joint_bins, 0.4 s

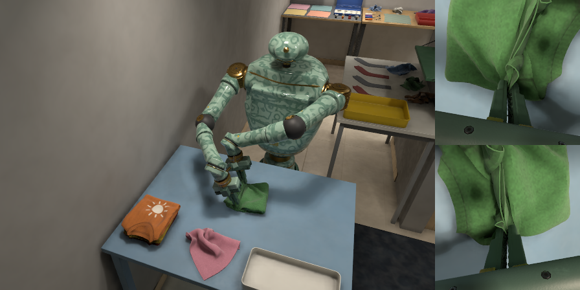R joints 70 11 -69 60 110 -96 -123, 544 -11 40, -15 38 -91, -22 89 40, 5. L joints 98 -13 -120 77 125 -98 132, 414 -35 42, 3 35 -94, 24 -91 -33, 4. Torso joints 309. Base. Camera 1417 407 1072, -69 -40 -60, -49 87 -2

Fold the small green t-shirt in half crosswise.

128 129 128 128 128 128 128 0 127 126 128 124 129 127 127 0 128 128 128 128
